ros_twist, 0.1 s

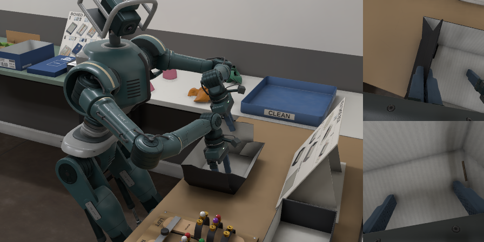R 475 -67 16, 28 0 -96, -1 -100 0, 99. L 452 107 129, 38 16 -91, 5 -99 -15, 3. Base. Camera 841 -1483 853, -32 86 -40, 93 36 2

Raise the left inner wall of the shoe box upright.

right_twist: {linear: {x: 0.000, y: 0.000, z: 0.000}, angular: {x: 0.00, y: 0.00, z: 0.00}}
right_gripper: {position: 0.100}
left_twist: {linear: {x: 0.000, y: 0.072, z: 0.023}, angular: {x: -0.17, y: 0.01, z: -0.05}}
left_gripper: {position: 0.043}
cmd_vel: {linear: {x: 0.000, y: 0.000}, angular: {z: 0.00}}
